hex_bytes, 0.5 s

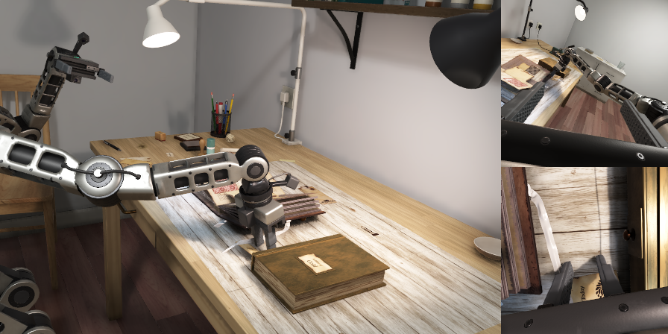R 70 501 914, 22 96 17, 61 0 -79, 34. L -426 212 1280, 65 7 -76, -73 -24 -65, 110. Camera 516, 2 33 94, 100 -7 0

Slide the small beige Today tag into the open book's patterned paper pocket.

6998127988077C97FFB0D800800801800800800000
